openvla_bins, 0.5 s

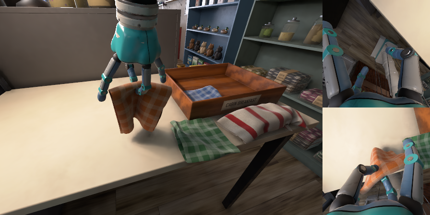R -57 -47 289, -16 66 74, 56 68 -48, 0, tips 0 -2 121, 75 0 122, 0 12 120, -75 0 122. L -440 144 20, 1 81 59, -22 -57 79, 58, tips 0 35 123, 97 0 108, 0 -36 123, -96 0 108. Base. Head -31 35. Camera 288, 0 -81 -58

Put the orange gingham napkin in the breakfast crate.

129 107 145 128 85 97 0 128 128 128 128 128 128 128 128 128 128 128 128 128 128 128 128 128 128 118 128 128 128 128 128 128 128 128 128 128 128 128 128 128 128 128 128
